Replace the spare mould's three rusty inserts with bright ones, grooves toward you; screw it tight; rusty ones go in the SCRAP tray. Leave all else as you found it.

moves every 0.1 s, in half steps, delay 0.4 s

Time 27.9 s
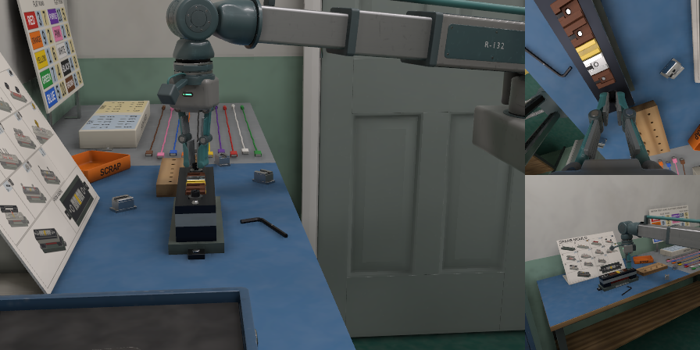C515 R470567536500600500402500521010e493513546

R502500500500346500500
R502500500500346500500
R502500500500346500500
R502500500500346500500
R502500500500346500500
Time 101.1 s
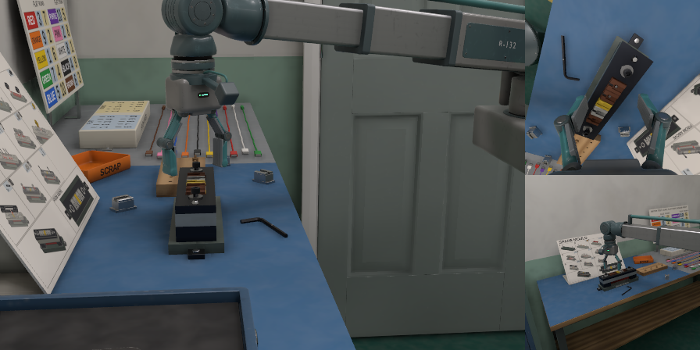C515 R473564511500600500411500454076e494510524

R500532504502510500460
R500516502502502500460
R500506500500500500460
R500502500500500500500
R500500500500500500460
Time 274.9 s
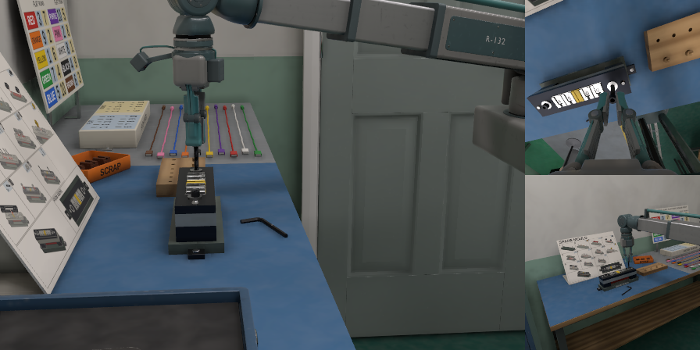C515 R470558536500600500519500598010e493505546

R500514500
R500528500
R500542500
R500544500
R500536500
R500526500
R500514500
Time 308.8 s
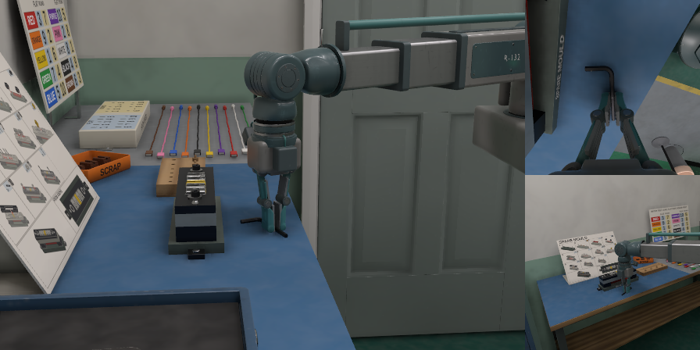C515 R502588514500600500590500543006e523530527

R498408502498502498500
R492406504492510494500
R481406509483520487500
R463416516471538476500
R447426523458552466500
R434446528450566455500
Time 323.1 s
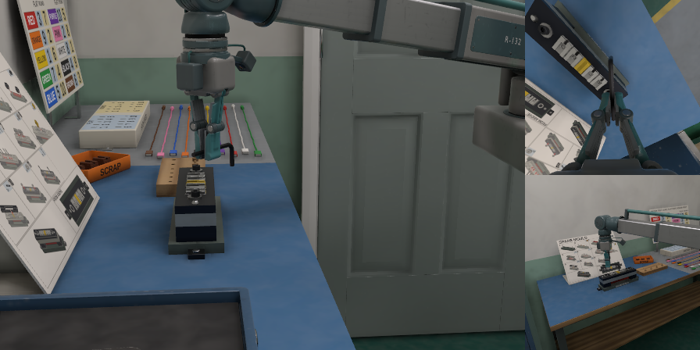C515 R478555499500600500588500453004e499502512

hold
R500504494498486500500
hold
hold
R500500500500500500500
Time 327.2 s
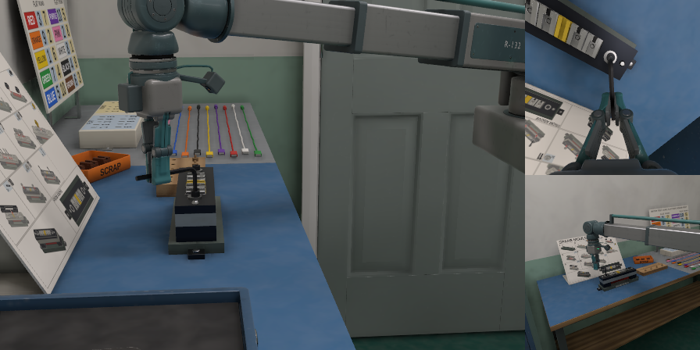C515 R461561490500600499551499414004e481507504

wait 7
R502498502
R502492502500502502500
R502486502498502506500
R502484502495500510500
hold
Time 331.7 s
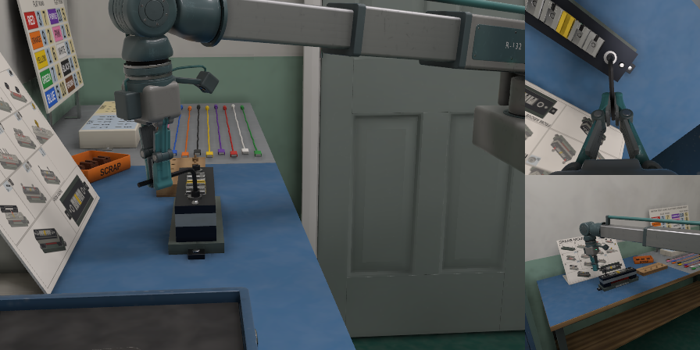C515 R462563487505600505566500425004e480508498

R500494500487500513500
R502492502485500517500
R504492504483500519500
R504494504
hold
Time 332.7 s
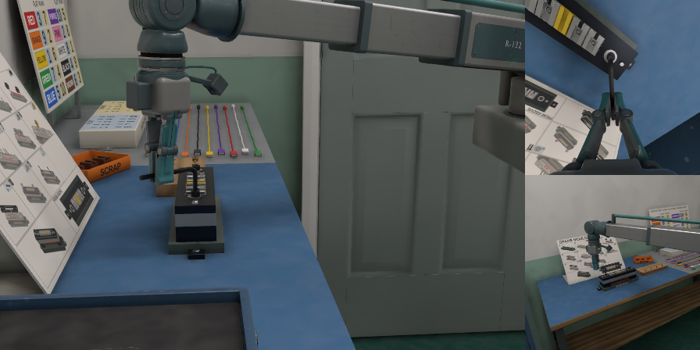C515 R463561488496600496567500426004e486507503

R502496496500494500500
R509502486510470493500
R517512479519448485500
R517516479519450485500
R511514487513468489500
R502508494
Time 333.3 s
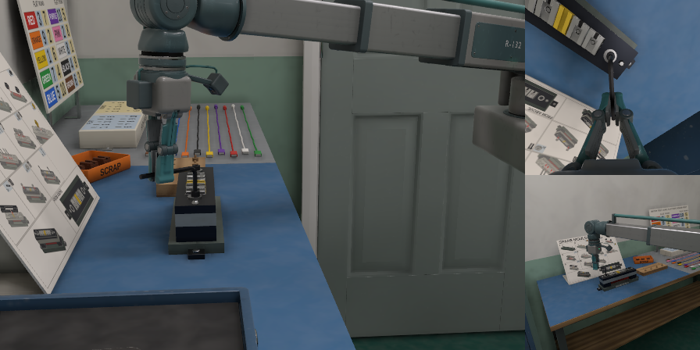C515 R463561487496600496568500427004e486507504

R500504496500496498500
R498502496498500500500
R498500496496500502500
R498498498492500506500
R500494500485500509500
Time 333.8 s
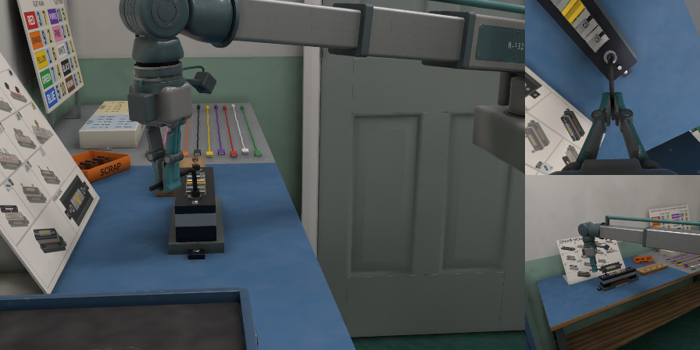C515 R465563484503600505584500446004e483509496

R502492502481500513500
R502492504479500513500
R502494504483500511500
hold
hold
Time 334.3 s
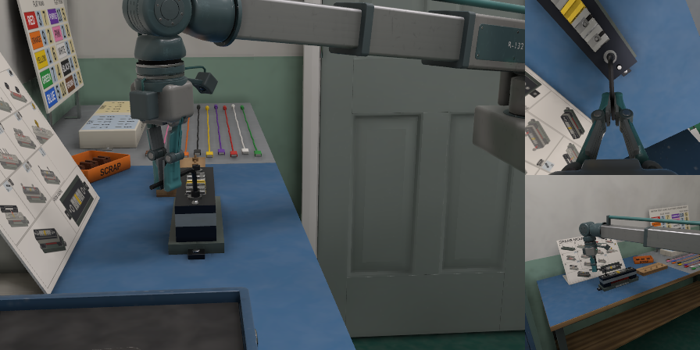C515 R465562485501600502584500446004e484508497

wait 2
R498498500
R500496498500496500500
R511502491510472495500
R523512483523448489500
R523516483523450489500
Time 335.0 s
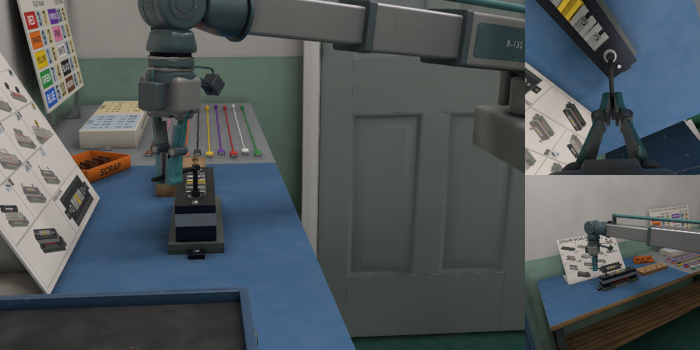C515 R466561485496600494584500446004e489507503

R515514489
R504508494506488496500
R500504496
R498504496
R498502496496500502500
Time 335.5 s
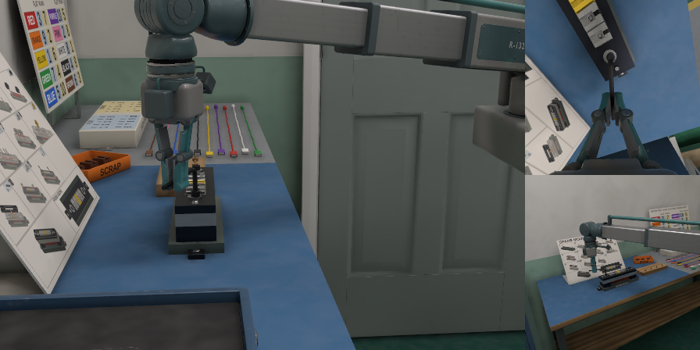C515 R468562483500600503594501466004e488508497

R498498498490500503500
R500494500484500505500
R500492504478500507500
R502492504475500509500
R500496504
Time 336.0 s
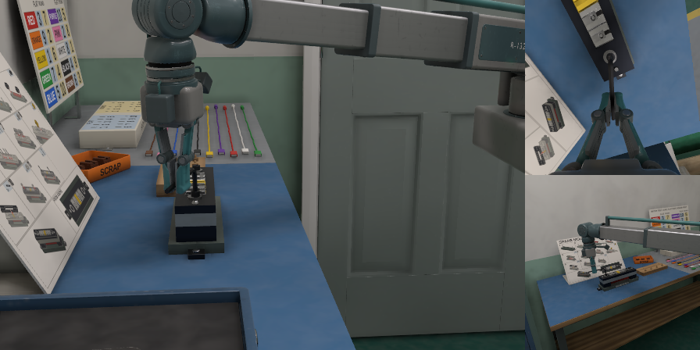C515 R469563483501600505595500469004e488509494

hold
hold
R498504500496500500500
hold
hold
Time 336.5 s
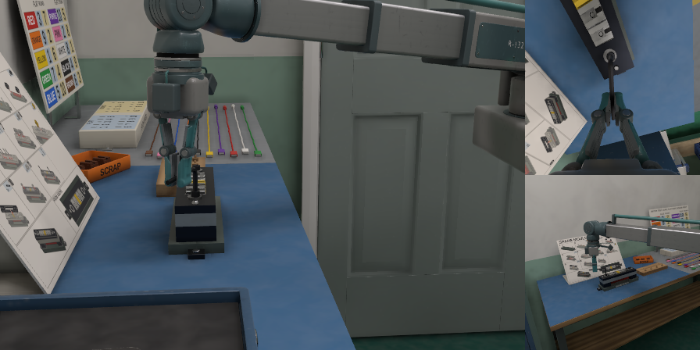C515 R469561484497600493595500469004e491507501

hold
R500498498
R500496498500498500500
R506502494512488499500
R510512493524476495500
R510516493524478493500
R506514492516484495500
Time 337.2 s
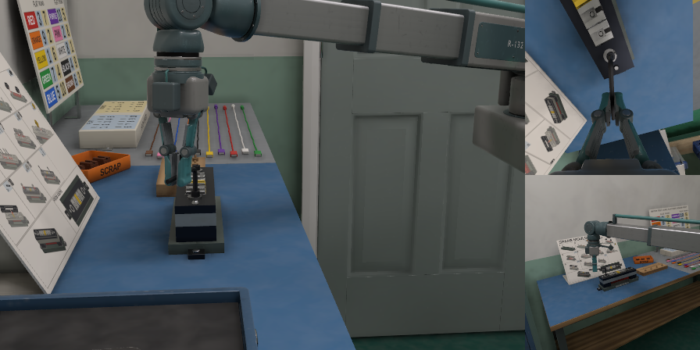C515 R469561484498600492595500469004e491507502

R502508496
R500504496
hold
R498502496496500502500
R498498498490500503500
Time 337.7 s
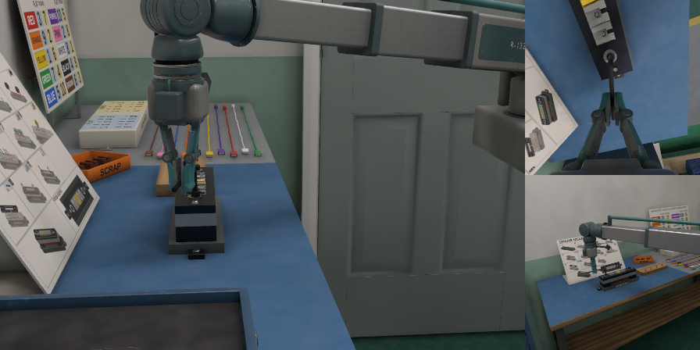C515 R470562482501600503598500480004e490508495

R500496500482500503500
R500494504478500505500
R500492506476500505500
hold
R500498502488500501500
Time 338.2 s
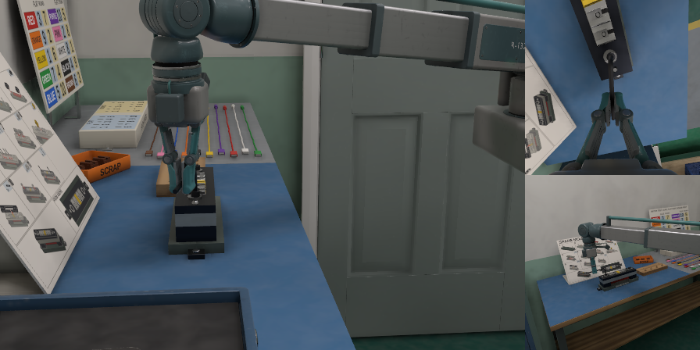C515 R470562482501600503598500481004e490508495

R500502500
hold
hold
R500498498
R498496500500506500500
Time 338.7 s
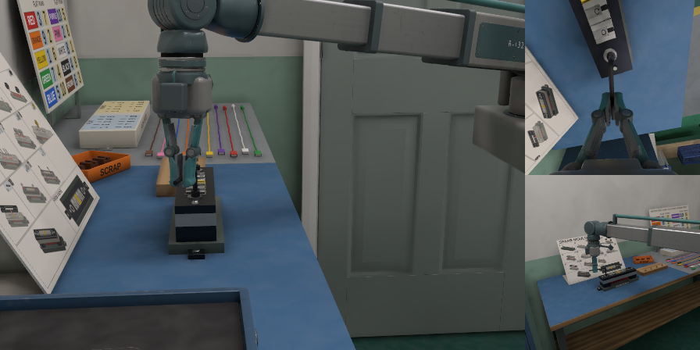C515 R471561483498600491598500481004e492507502

R484502501510530497500
R472512504522554493500
R474516503524550493500
R482516501516532495500
R492508498
hold
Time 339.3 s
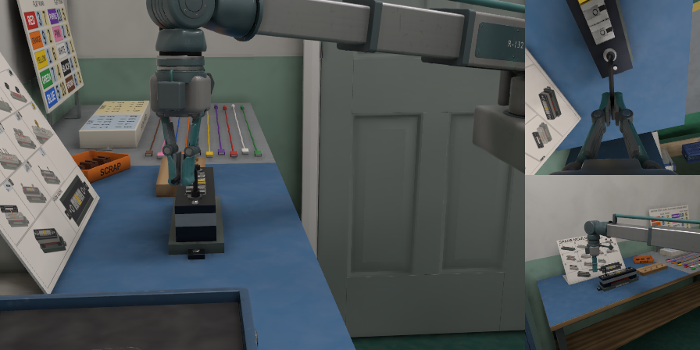C515 R470561483499600493596499474004e492507502

R498502496
R498502496496500502500
R500498498492500506500
R500494500486500507500
R502492502479500511500
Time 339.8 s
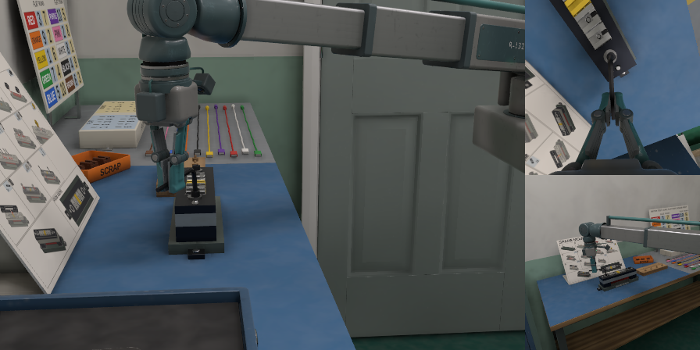C515 R467563484502600503590500456004e486509496

R502492504477500511500
R502496504481500509500
hold
R500502500
hold
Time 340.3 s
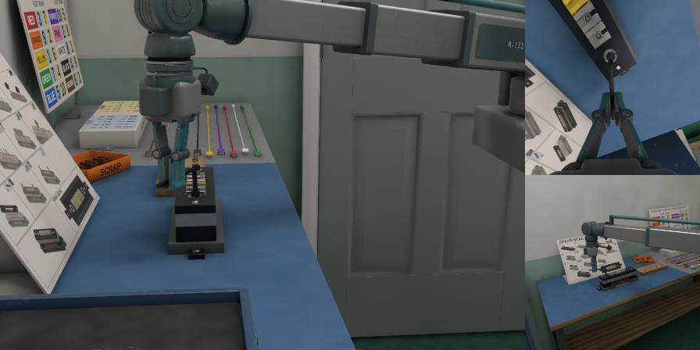C515 R467562484498600496590500456004e488508499

hold
R500498498
R498496500500504500500
R486502505510528493500
R473512511521552485500
R473516511521550485500
R484514505
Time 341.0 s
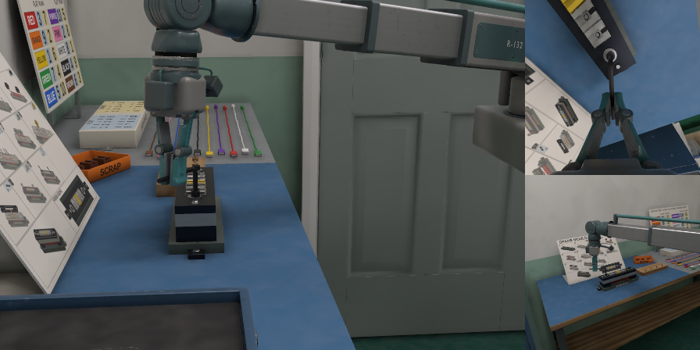C515 R467561484495599490590500456004e490507504

R494508502
R498502498
R496502498500502502500
R496500496498500502500
R498496498492500506500
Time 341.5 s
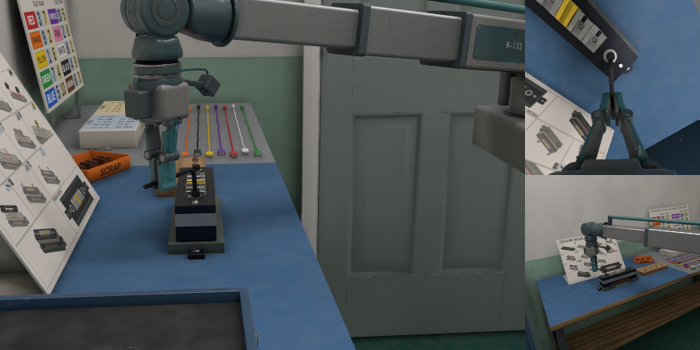C515 R463563486501600501576500435004e484508499

R500492500487500511500
R502490502483500515500
R504490504481500517500
hold
hold
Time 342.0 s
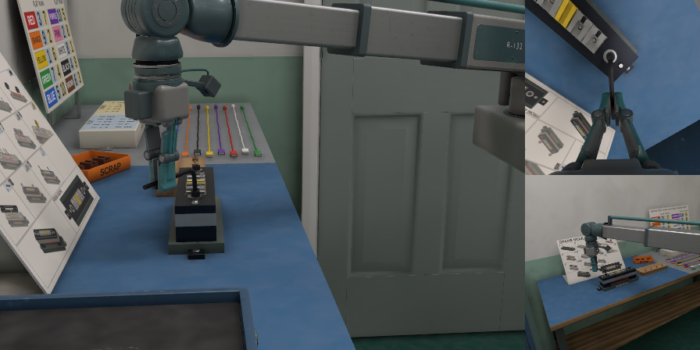C515 R463562486499600499576500434004e484508500

hold
hold
R498502498
R498504500498504502500
R490506507498526502500
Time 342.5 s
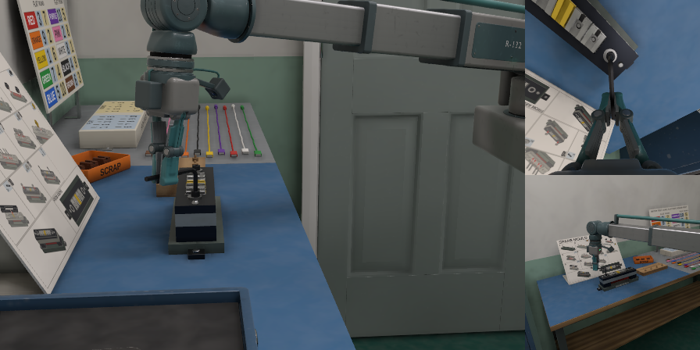C515 R464561487492599491576500434004e489508505

R481506519498552502500
R476506529500574502500
R478504535500584502500
R482504539500588502500
R486504541500590502500
R490504543500590502500
R496504544500586502500
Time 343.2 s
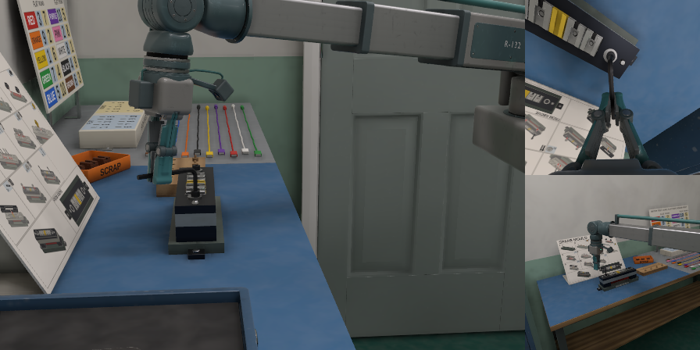C515 R461561489490599493556500417004e488508507

R498504532500564502500
R501502520500540502500
hold
hold
hold
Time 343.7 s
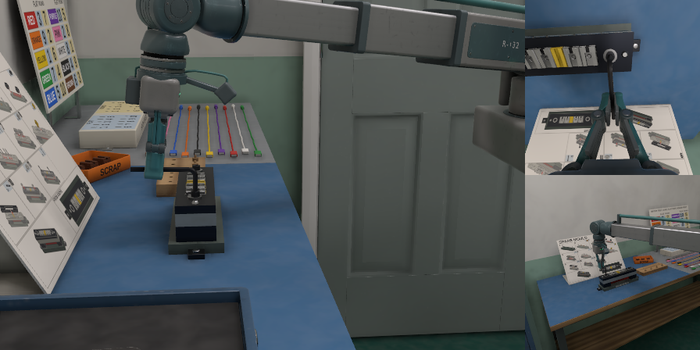C515 R459561498488599500498499400004e487508511

hold
R503502516502534500500
R506502530502562500500
R514502541502586500500
R518502543500590502500
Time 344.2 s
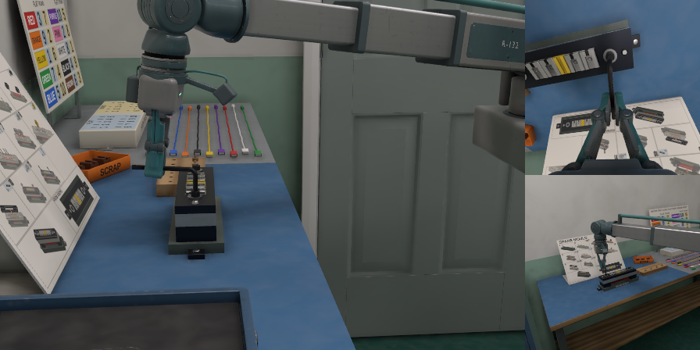C515 R459561498488599500492499400005e487508511

R516502533500568502500
R511502521500542500500
hold
hold
hold
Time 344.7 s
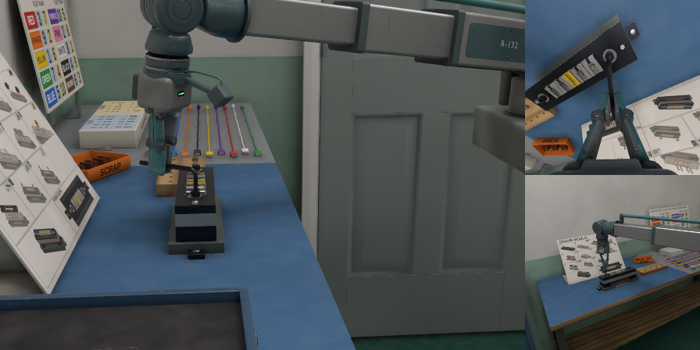C515 R461562504489599505450499414005e489508514

hold
R500502498502486500500
R495502490502470500514
R495502490502470500500
hold
R498500496
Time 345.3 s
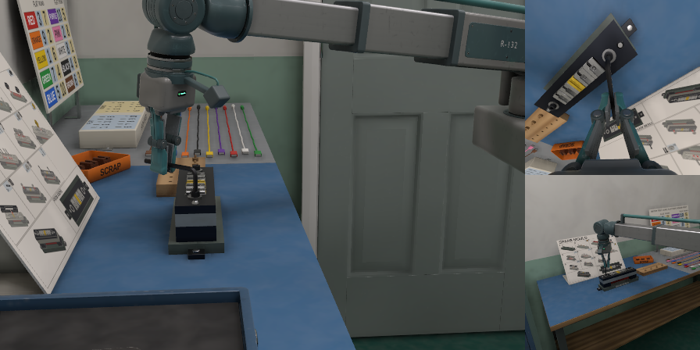C515 R461562505489599506444499417005e489508514

R500500498496498500500
R500500500478498493500
R500502502457498488500
R500500504438498495500
R504500504431498508500
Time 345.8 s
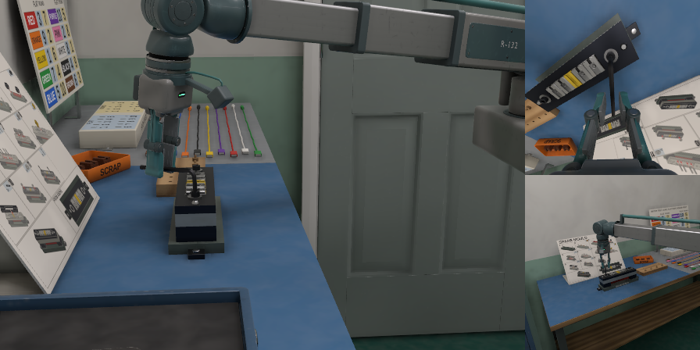C515 R460562504489599505457500410020e488508514

R506500502429500522500
R506500502430502528500
R506500502430502530500
R506500504430502532500
R506500504430504532500
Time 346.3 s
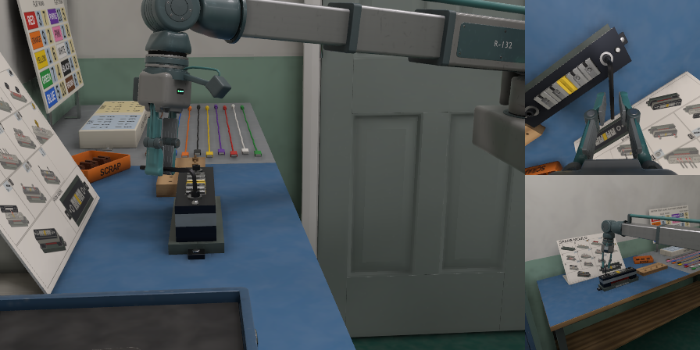C515 R460562504491597478458476413020e487510528

R506500506434504532500
R504500506449504525500
R502500504465502518500
R500500502479502509500
hold
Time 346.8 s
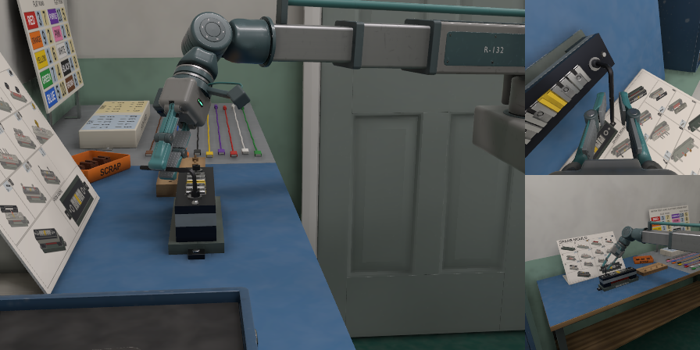C515 R462562504474572436467431436020e500522550

hold
R500500500500500500480
hold
hold
hold
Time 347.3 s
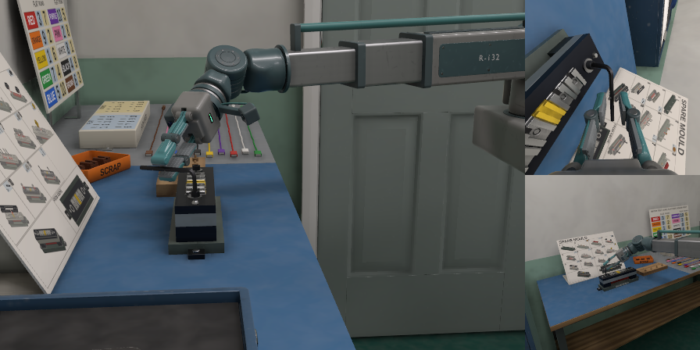C515 R462562505465550421476413456020e506533558

hold
hold
hold
hold
R502498500502500504500
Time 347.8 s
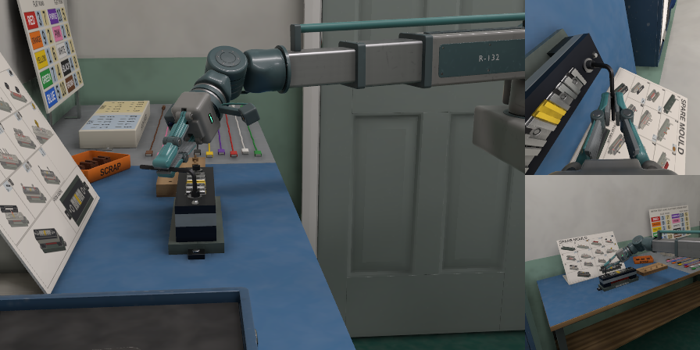C515 R462562505465550421476413456006e506533558

R502496498504500508500
R504494498
R502492498
R500490500
R500488500
R500490500
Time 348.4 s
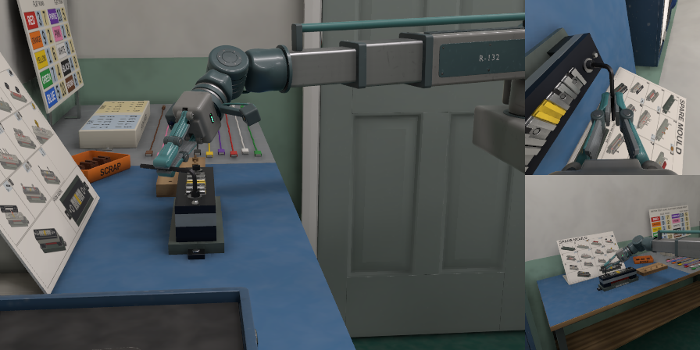C515 R462562505463550422478413455005e506533558

hold
hold
hold
R512474503513488515500
R528454506530472532500
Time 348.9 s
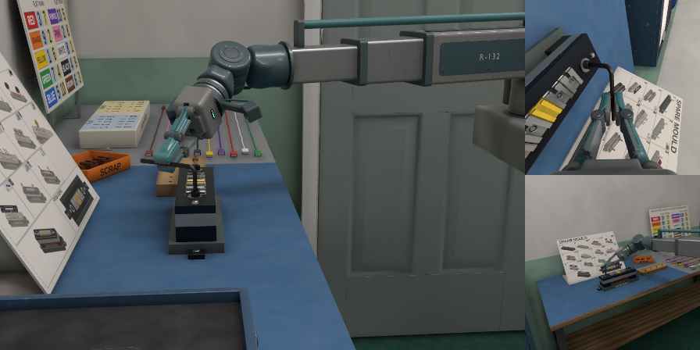C515 R463560505463550422479413455005e507531558

R549456511553450557500
R565476514570432574500
R573498514579416583500
R577506514583408583500
R579510516586402579500
R579510518586398575500
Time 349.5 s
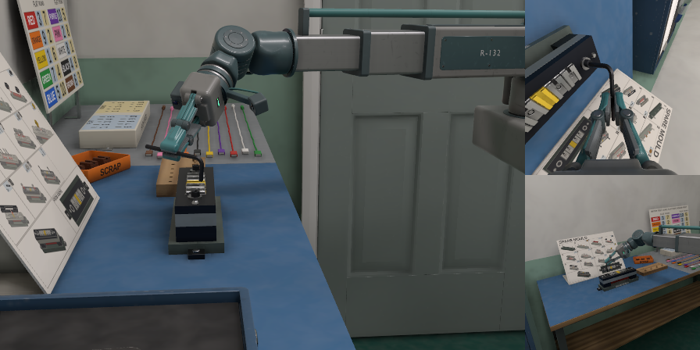C515 R466555506465555424497419442005e509524557

R579510518586396569500
R579510518585394561500
R579516518585392553500
R577526518586390545500
R571544518580396537500
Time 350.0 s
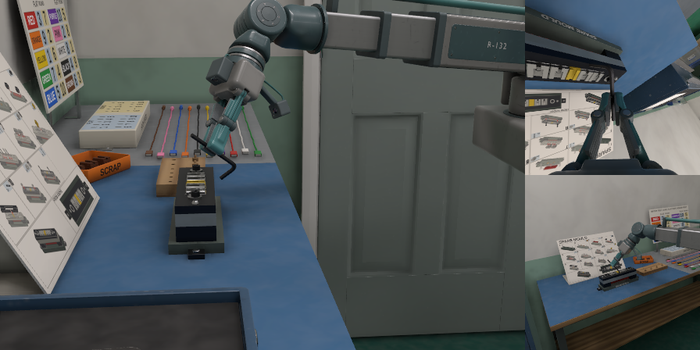C515 R483556509470578445577486438005e524513550

R563560516573408528500
R547572513555432519500
R532578508535454512500
R518580503520476505500
R508578502
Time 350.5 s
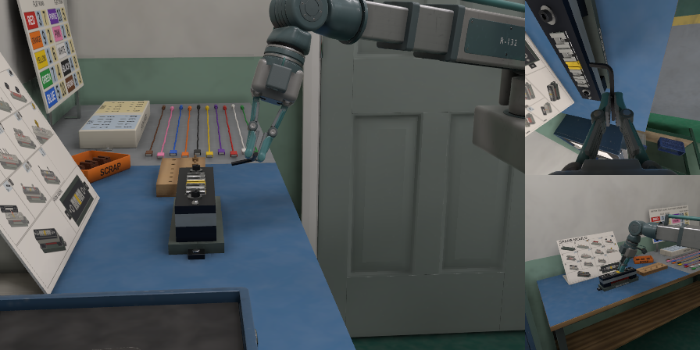C515 R497560512471591471595532505005e535511541

R502578500
R500574500
R500560500
R500540500
R502522500
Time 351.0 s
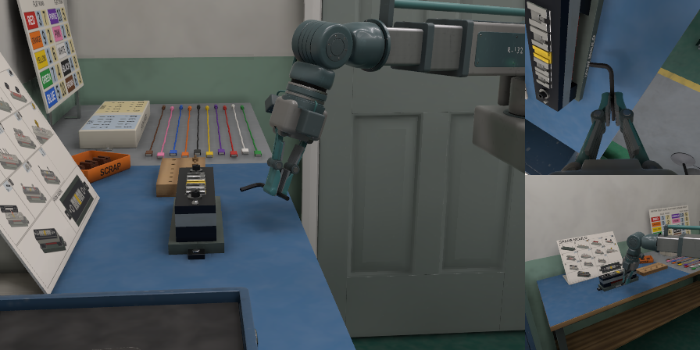C515 R504575514470594486584533544005e541523536

hold
hold
R500500500
hold
hold
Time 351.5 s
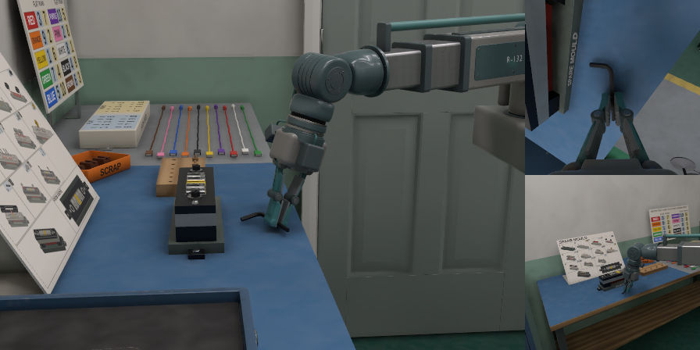C515 R504586514470594487583533544005e541532536

R500498500500500500510
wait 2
R500494500
R500476500
R500454500500500498540
R500426500505500490540
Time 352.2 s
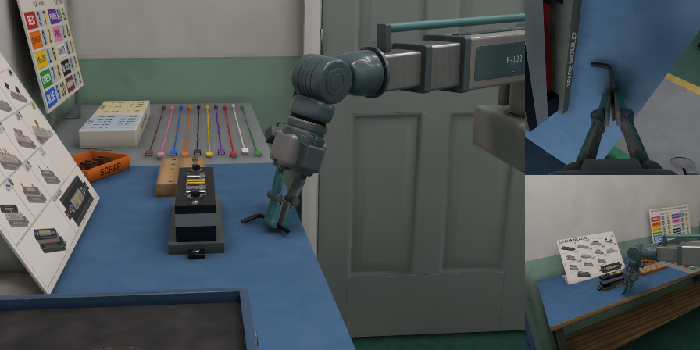C515 R504586514470594487583533544015e541532536

R502406500509500480539
R502390500514500471500
R502384502516500465500
R502380502516500463500
R504384502516500463500
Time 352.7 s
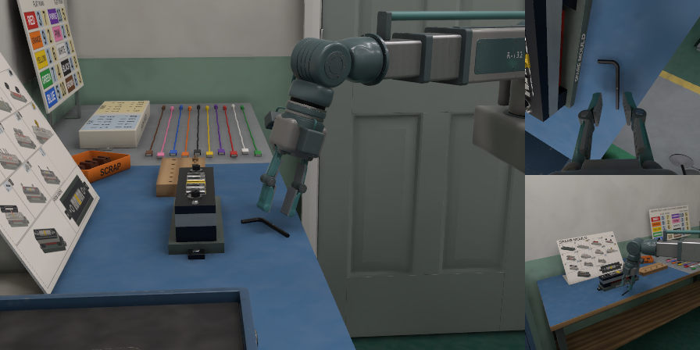C515 R504579514472595488584530544039e541527535

R504414502512500473500
R502452502
hold
hold
hold
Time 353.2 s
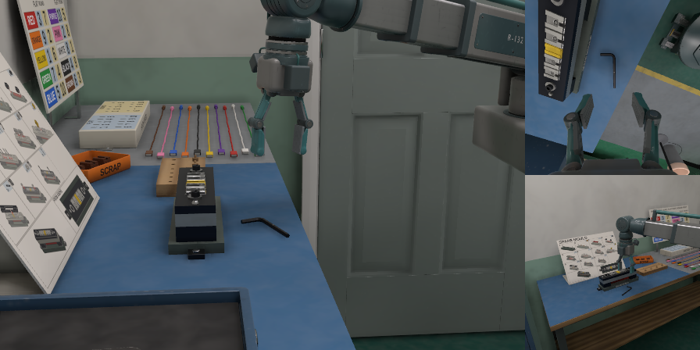C515 R504555514495600498588506546060e529505530

hold
hold
hold
hold
hold
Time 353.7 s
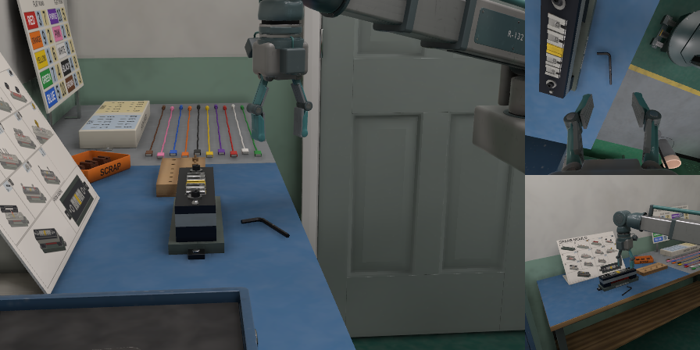C515 R505552514500600499589501546060e525500528

hold
hold
hold
hold
hold
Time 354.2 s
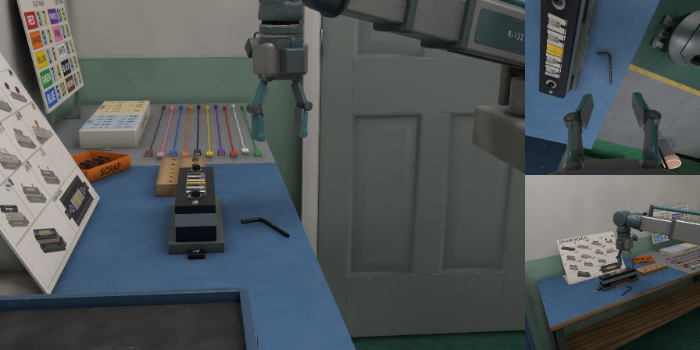C515 R505552514500600499589501546060e525500528

done
